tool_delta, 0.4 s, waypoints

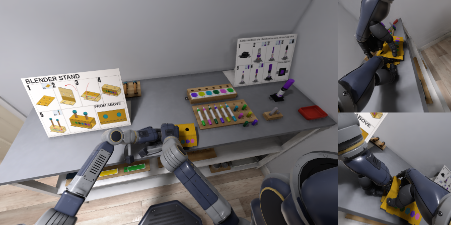R -16 595 335, -3 96 29, -9 -29 95, 46, tips 15 14 125, 14 107 123, 6 44 74, -10 40 66, -21 39 60. L -67 655 326, 23 96 13, -88 26 -39, 0, tips 27 -76 98, 22 -112 122, 5 -40 64, -13 -113 120, -21 -38 54. Base. Head -11 51. Camera 647, 0 78 63, 100 0 0

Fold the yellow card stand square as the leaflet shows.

R500502501498500500520t501481500i500500500m500499499r500499500l500500500 L501504508495500501500t500500500i500517506m500500500r500500499l500500500 B499500500 E499500
